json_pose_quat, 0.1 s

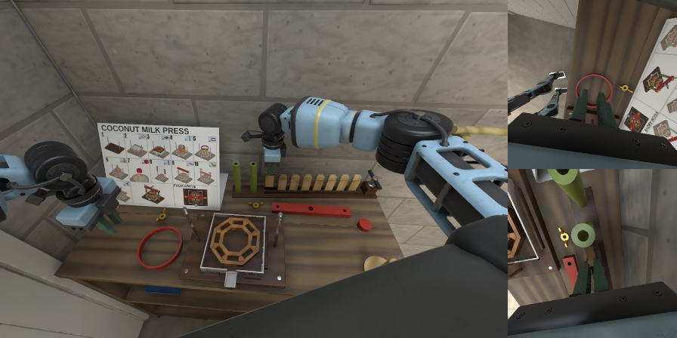R 592 -210 128, 0 0 -100, 95 -30 0, 7. L 479 252 171, -1 2 -100, 94 -35 -2, 18. Base. Head -16 45. Camera 144 -23 619, 68 -19 -71, -27 -96 0
{"right": {"position": [0.592, -0.210, 0.128], "rotation": [0.001, 0.807, 0.591, 0.001], "gripper": 0.007}, "left": {"position": [0.479, 0.252, 0.171], "rotation": [0.011, -0.821, -0.570, -0.002], "gripper": 0.018}, "base": [0.000, 0.000, 0.000], "head": [-0.278, 0.784]}

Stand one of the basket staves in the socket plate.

{"right": {"position": [0.562, -0.177, 0.149], "rotation": [0.000, 0.842, 0.540, 0.001], "gripper": 0.000}, "left": {"position": [0.478, 0.252, 0.171]}}
